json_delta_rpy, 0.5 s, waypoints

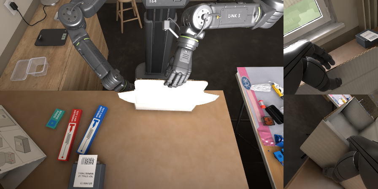R 496 -146 847, 0 0 -100, -3 100 0, 6, tips 12 30 103, 18 48 104, 4 49 104, -10 50 102, -23 47 92. L 572 -21 1122, 11 -34 -93, -99 3 -13, 27, tips 13 -19 104, 17 -60 105, 4 -59 105, -10 -59 102, -23 -60 91. Base. Camera 857 -88 1560, -45 -4 -89, -2 100 -3

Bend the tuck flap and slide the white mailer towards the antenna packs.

{"right": {"position": {"x": -0.8, "y": -0.6, "z": -8.6}, "rotation": {"roll": -0.1, "pitch": 0.7, "yaw": 0.1}, "grip": 0.00, "thumb": {"thumb_x": 1.3, "thumb_y": 9.9, "thumb_z": -3.0}, "index": {"index_x": -0.4, "index_y": -4.8, "index_z": -1.6}, "middle": {"middle_x": 0.0, "middle_y": -0.5, "middle_z": -0.2}, "ring": {"ring_x": 0.0, "ring_y": -0.1, "ring_z": 0.0}, "little": {"little_x": 0.2, "little_y": 0.4, "little_z": -0.8}}, "left": {"position": {"x": 5.4, "y": -4.2, "z": -28.5}, "rotation": {"roll": -0.2, "pitch": -0.4, "yaw": 0.2}, "grip": 0.19, "thumb": {"thumb_x": -0.5, "thumb_y": -4.7, "thumb_z": 0.3}, "index": {"index_x": 0.0, "index_y": 3.3, "index_z": 0.0}, "middle": {"middle_x": 0.0, "middle_y": 3.2, "middle_z": 0.5}, "ring": {"ring_x": 0.0, "ring_y": 3.3, "ring_z": 0.0}, "little": {"little_x": 0.0, "little_y": 3.3, "little_z": 0.0}}}
